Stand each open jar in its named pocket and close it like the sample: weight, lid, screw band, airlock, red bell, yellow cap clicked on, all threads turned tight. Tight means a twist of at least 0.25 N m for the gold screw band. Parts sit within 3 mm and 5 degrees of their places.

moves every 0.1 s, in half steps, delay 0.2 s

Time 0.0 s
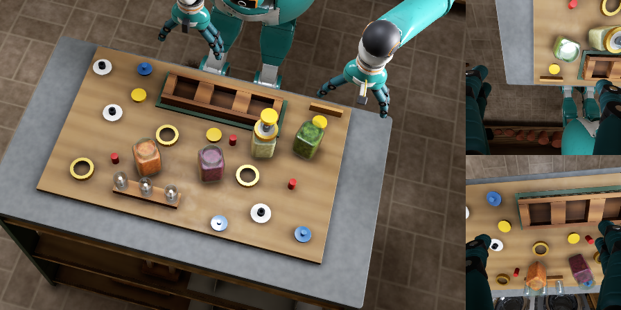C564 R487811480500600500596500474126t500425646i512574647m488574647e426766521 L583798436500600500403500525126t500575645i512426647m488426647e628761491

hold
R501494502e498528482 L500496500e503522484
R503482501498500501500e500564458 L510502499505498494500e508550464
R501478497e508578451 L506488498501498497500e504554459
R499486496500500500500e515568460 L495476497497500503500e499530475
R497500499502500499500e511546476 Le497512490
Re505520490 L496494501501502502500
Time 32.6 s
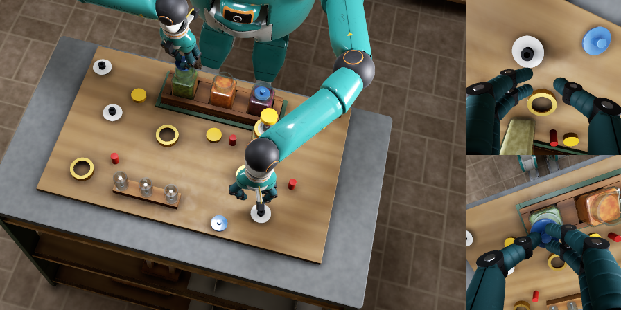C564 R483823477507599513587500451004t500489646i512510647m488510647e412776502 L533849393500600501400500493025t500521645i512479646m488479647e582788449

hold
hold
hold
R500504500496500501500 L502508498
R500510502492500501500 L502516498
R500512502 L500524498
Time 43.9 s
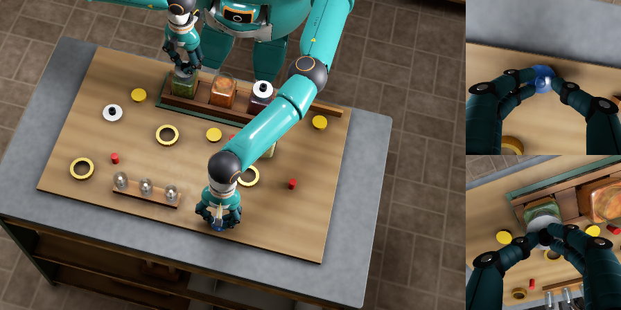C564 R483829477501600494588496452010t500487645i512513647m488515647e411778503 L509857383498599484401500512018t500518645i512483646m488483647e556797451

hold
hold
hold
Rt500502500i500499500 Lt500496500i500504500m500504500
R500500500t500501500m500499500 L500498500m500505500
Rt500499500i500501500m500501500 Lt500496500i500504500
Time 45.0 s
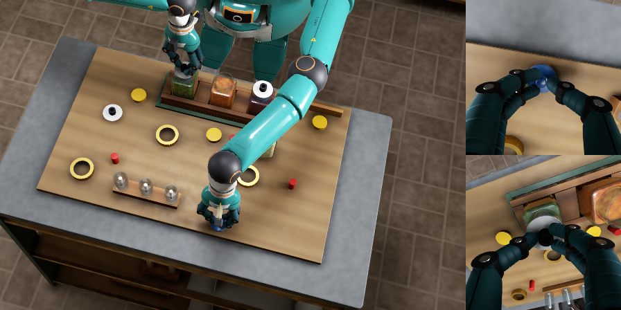C564 R483829477501600494588496452017t500483646i512516647m488518647e411777503 L509857383498599484401500512005t500512646i512490646m488489647e556797451

R496464499m500501500 L500490502i500505500
R489458496 L501478506t500496498i500501499m500505498
R474472490502498500500 L500458522500498500500i500501499
R453494484502496500500 L500440545
R428520474502494502500 L500424569t500499501i500502501m500502501
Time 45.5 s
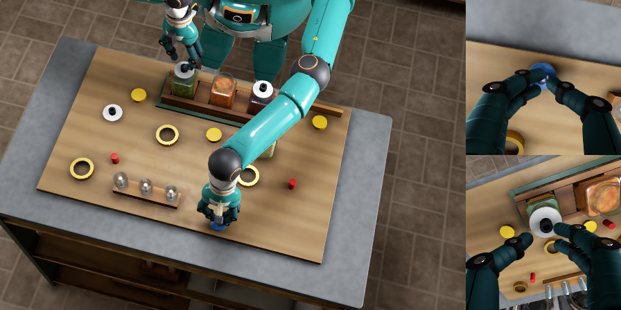C564 R480821476501600494588496453025t500479646i512520647m488521647e410774505 L509852385498599484401500511000t500510645i512494646m488492646e560793450

R409540467502494502500 L501418589t500498502m500503501
R398558465502494502500e454534551 L501418601502498500500t500498501e563426509
R396570463502494502500 L500420608t500501500i500501500m500501500
R398576463502492502500 L501428611502498500500t500497499i500503499m500503499
R400576465502492502500 L501444609t500497499m500503499
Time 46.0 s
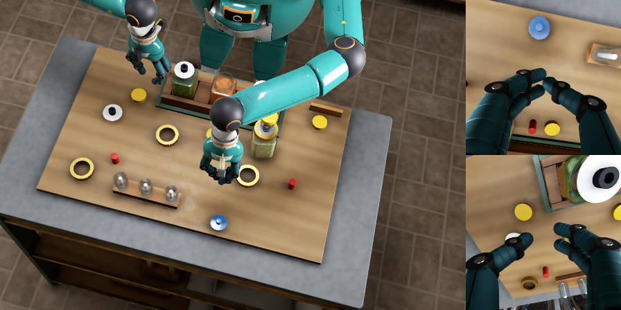C564 R456833468501600497590498457025t500479646i512520647m488521647e398783517 L509831409498599483401500510000t500507646i512496647m488495647e577775452

R415568468502494502500 L501466609t500496499
R433560475502496502500 L501482609502498500500i500502499
R459542485 L501494609t500498499e513472514
R479524494 L501498609504498499500e504474513
R491510497 L501500611e496472515
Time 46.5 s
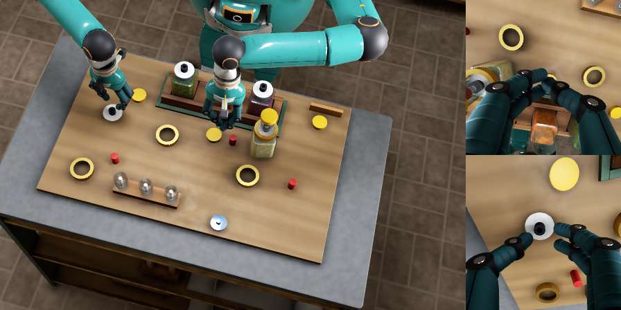C564 R435850461500600500592500462025t500479646i512520647m488521647e393791523 L509822439498599483400500509000t500506645i512497647m488496646e584765456

L500500608502498500500
R502500500 L500502595
L500502581
L500500557
L500500535
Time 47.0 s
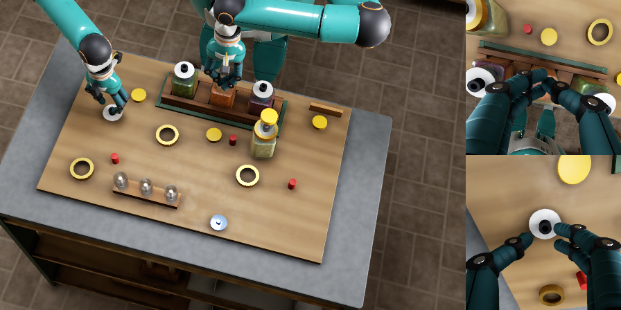C564 R434851460500600500592500462025t500479646i512520647m488521647e393791523 L509823465498599484400500508000t500506645i512497647m488497646e583759460

L501502516
hold
hold
hold
hold
hold
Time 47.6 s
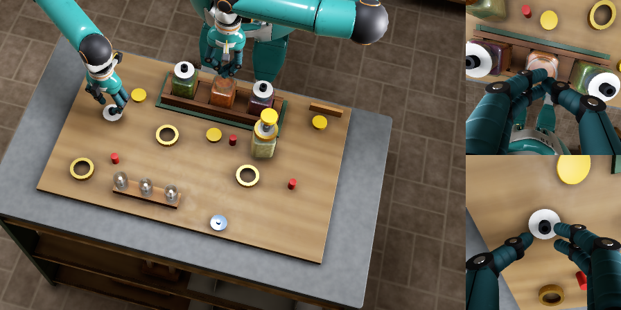C564 R434851460500600500592500462025t500479646i512520647m488521647e393791523 L509823470499599484400500508000t500506645i512497647m488497646e582758460

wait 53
R500508500500498500500 L506488489i500501499m500501499
R500518502 L516474473t500502500i500497500m500497500
R500526502 L527460447t500508500i500490500m500490500
R500528500 L537456422t500511500i500487500m500487500
R500524500500500502500e502502498 L540470404500502500500e549510502
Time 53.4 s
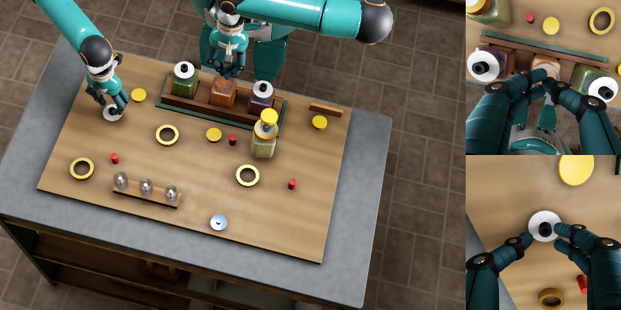C564 R434855461500600500593500463025t500479646i512520647m488521647e393793523 L512818464498599484400500508000t500508645i512494646m488494646e587758461

R500516500 L538488392
L531498389
R500504500 L523502388498502500500
L511510390498504498500
L501524390e477524484
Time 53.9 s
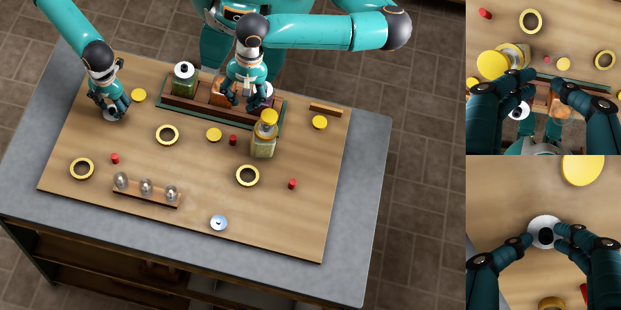C564 R434858461499600500593501463025t500479646i512520647m488521647e393793522 L522814436498599485400499509017t500517645i512483646m488483646e596763459

L491544390498502500500e462530478
L483560391498504500500
L471574393
L463580393498502500500
L459576406
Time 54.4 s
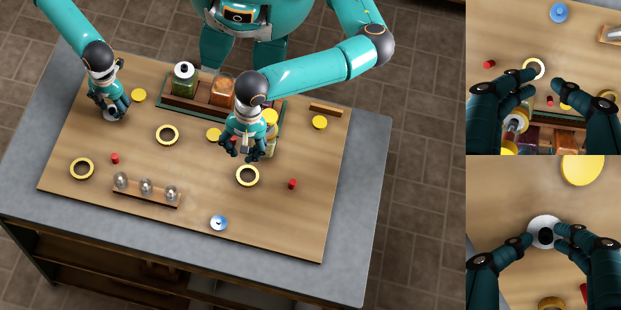C564 R434858461499600500593501463025t500479646i512520647m488521647e393793522 L520826406498599485401500512017t500518645i512483647m488483646e584774453

L458570420498502502500
L460566434
L467566449
L476554468
L485538486
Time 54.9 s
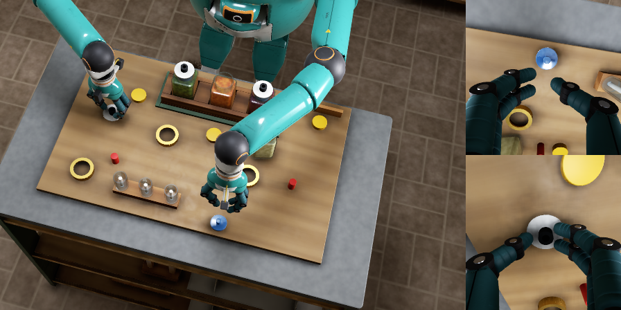C564 R434858461499600500593501463025t500479646i512520647m488521647e393793522 L511845386498599486401500513017t500518645i512483647m488483646e560790451

L493520497
hold
hold
hold
hold
